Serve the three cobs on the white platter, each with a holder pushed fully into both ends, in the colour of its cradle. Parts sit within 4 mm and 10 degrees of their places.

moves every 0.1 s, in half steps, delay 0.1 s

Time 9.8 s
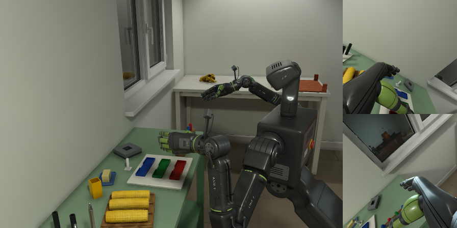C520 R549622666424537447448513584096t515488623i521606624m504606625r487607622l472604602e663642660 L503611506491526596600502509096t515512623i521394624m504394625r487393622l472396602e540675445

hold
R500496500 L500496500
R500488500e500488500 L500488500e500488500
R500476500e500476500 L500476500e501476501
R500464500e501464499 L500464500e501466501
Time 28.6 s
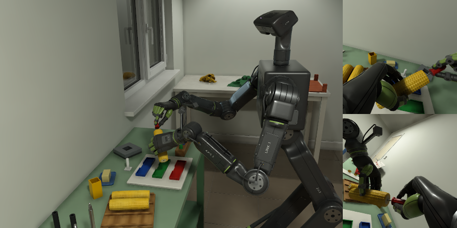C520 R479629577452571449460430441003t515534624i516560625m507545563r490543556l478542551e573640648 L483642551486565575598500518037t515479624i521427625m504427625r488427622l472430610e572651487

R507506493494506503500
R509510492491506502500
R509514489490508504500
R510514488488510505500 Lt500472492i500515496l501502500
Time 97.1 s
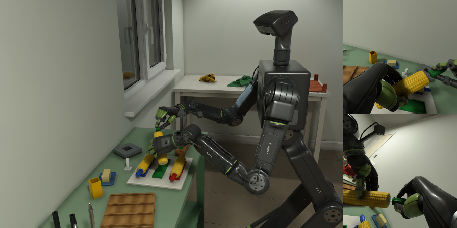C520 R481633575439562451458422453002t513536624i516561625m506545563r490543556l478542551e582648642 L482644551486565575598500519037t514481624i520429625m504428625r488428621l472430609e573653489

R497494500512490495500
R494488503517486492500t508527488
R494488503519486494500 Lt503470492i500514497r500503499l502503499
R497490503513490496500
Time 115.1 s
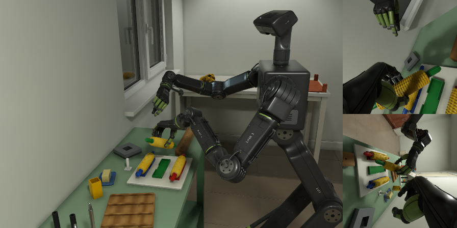C520 R474630621439575475531493405017t514524624i515569626m506544574r490540566l479539560e563615666 L483648569465594500571526434037t516481624i521429625m504429625r488429621l472432609e551642493

L493528490524470464500
L495528488524472464500
L495528488521472464500
L493526490520472465500
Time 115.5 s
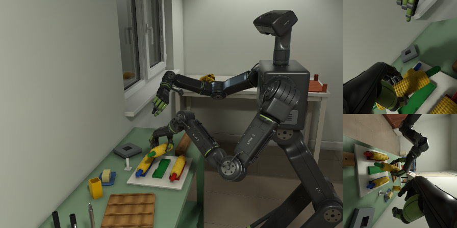C520 R474630621439575475531493405017t514524624i515569626m506544574r490540566l479539560e563615666 L483656567491599513589514456037t515481624i521429625m504429625r488429621l472432609e553644497

L495522491520474468500
L496516493514482477500
L500508494509490486500
L502502496503494494500
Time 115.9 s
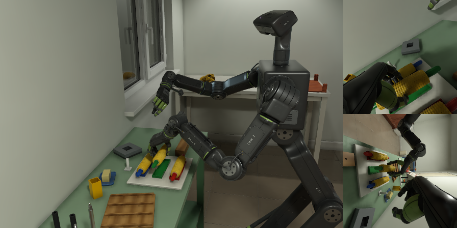C520 R474630621439575475531493405017t514524624i515569626m506544574r490540566l479539560e563615666 L482660566507597524595501470037t515481624i521429625m504429625r488429621l472432609e554646500

hold
L503496500500500500500
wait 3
R500498497 L500496497
R502496496
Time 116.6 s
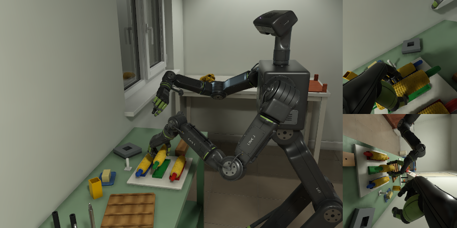C520 R474630621439575475531493405017t514524624i515569626m506544574r490540566l479539560e563615666 L482660566507597524596500471037t515481624i521429625m504429625r488429621l472432609e554646500

hold
hold
hold
R501498499 L501508499499498501500
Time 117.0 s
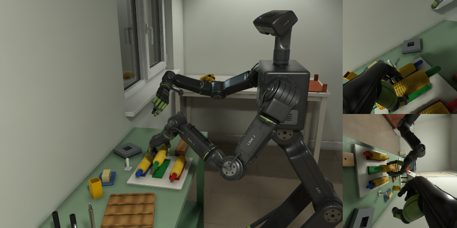C520 R474630621439575475531493405017t514524624i515569626m506544574r490540566l479539560e563615666 L482660566507597524596500471037t515481624i521429625m504429625r488429621l472432609e554646500

L501520499496498501500
L503534500494496503500
L500540500494494503500
L500538500496496501500
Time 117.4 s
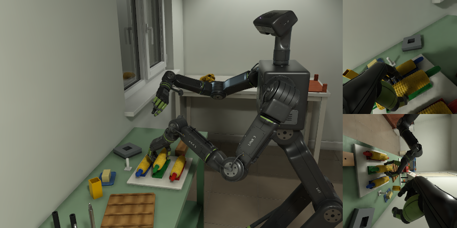C520 R474630621439575475531493405017t514524624i515569626m506544574r490540566l479539560e563615666 L481668566505598521597500474037t515481624i521429625m504429625r488429621l472432609e556647501

L501530499
L504520499
L501512499
L501504499
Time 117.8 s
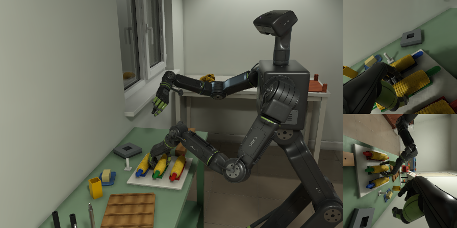C520 R474630621439575475531493405017t514524624i515569626m506544574r490540566l479539560e563615666 L481673566505598520597500475037t515481624i521429625m504429625r488429621l472432609e558648501

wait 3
Lt499485498i500507499m500504499r500501500l501501500
L501496499t499500500i500500501m500501500r500501500l500500501
L501494499t500502500i500498500m500498500r500498500l500498500
L501492499t500504500i500496500m500496500r500496500l500496500
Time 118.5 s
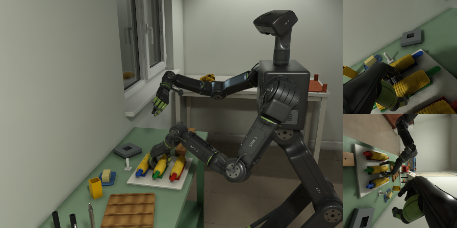C520 R474630621439575475531493405017t514524624i515569626m506544574r490540566l479539560e563615666 L481673566505598520597500475040t515483625i521427626m504428625r488428622l473431610e558648501

L501478499t500508499i500491499m500491499r500491500l498486500
L503462497t500506500i500491500m500491500r500491500l500486500
L505448490t500503500i500495500m500494500
L507436480t500499500m500498500
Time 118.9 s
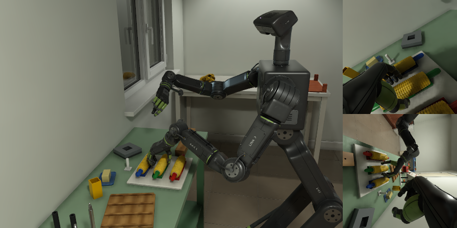C520 R474630621439575475531493405017t514524624i515569626m506544574r490540566l479539560e563615666 L482667566505598520597500475056t515489624i521419625m504419625r488420622l472418610e556647501

L508424468
L512418459
L515422454
L513428455
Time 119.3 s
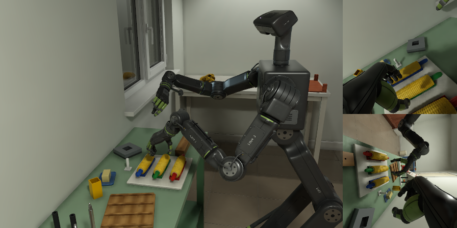C520 R474630621439575475531493405017t514524624i515569626m506544574r490540566l479539560e563615666 L484651558505598520597501475055t515488624i521419625m504418625r488418621l473416609e552643496

L510446466
L508466479e486484485
L505482490
hold
